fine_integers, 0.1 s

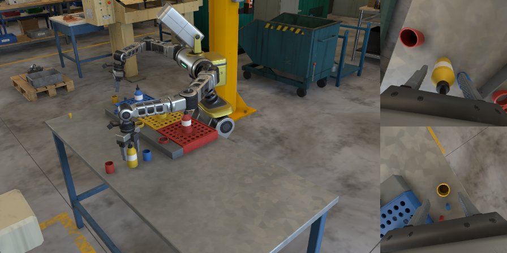R 463 -313 100, 24 0 -97, -4 -100 0, 67. L 546 434 65, 0 0 -100, -79 -61 0, 75. Base. Camera 757 1774 904, -31 -82 -47, -93 37 -4
46350,-31304,9962,-31177,587,-3807,6721,54583,43408,6473,-28179,13804,45,7545,0,0,0

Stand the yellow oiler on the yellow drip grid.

46348,-31279,9995,-31191,553,-3790,6721,54579,43404,6465,-28180,13804,45,5345,0,1,0
